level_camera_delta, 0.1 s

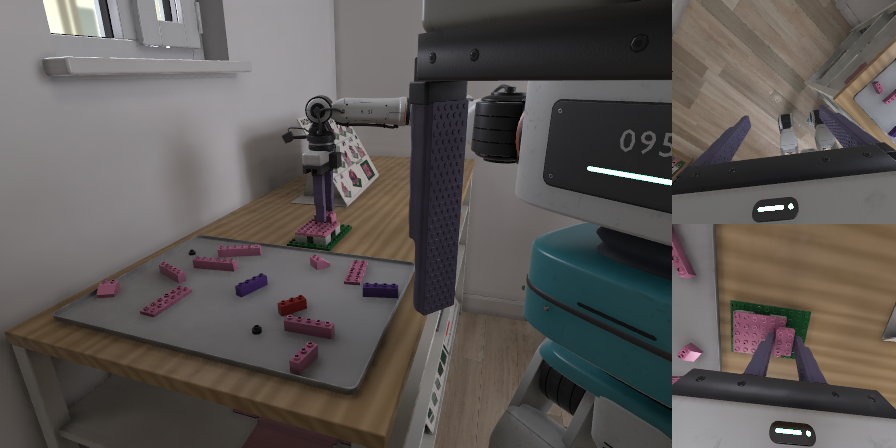R -40 335 1010, 0 100 1, 37 -1 93, 38. L 88 122 159, 0 100 0, -48 0 88, 128. Base. Camera 386, -1 34 94, 100 3 0

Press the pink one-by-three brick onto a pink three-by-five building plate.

R501481499500499500508 L500500500 B500500500
